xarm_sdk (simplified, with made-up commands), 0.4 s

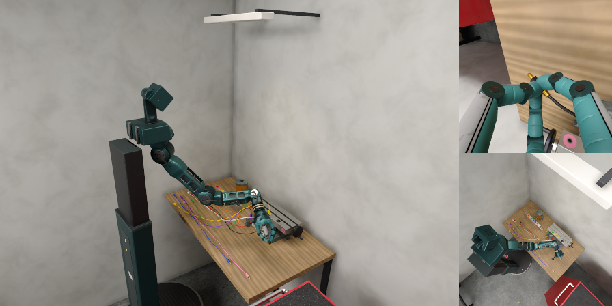R 392 -514 962, 2 -49 -87, 65 66 -37, 0, tips 0 1 144, 9 5 150, -10 6 150. Base. Camera -559 -1320 1940, 59 71 -37, 77 -64 2
arm.set_servo_cartesian([392.2, -513.6, 962.3, -157.2, 19.3, 143.5])
arm.set_gripper_position(0)
arm.move_thumb(0.0, 1.0, 144.1)
arm.move_index(9.1, 5.2, 150.2)
arm.move_middle(-9.9, 5.7, 149.7)
base.move(0.0, 0.0, 0.0)

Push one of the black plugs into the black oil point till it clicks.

arm.set_servo_cartesian([433.5, -488.2, 984.0, -177.9, 22.1, 124.4])
arm.set_gripper_position(237)
arm.move_thumb(0.0, 19.9, 128.1)
arm.move_index(-30.0, -16.8, 107.4)
arm.move_middle(28.7, -16.0, 108.9)
